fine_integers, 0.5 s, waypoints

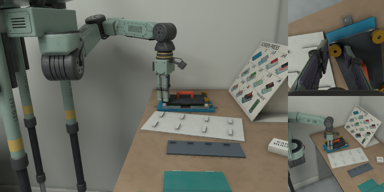R 506 240 65, 0 -1 -100, 12 99 -1, 32. Base. Camera 762 -627 339, -36 89 -29, 93 36 -4
50561,24024,6458,-1894,-31313,92,3220,0,0,0

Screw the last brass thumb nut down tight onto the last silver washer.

50415,23955,6508,14870,-27621,76,3323,4,-3,2
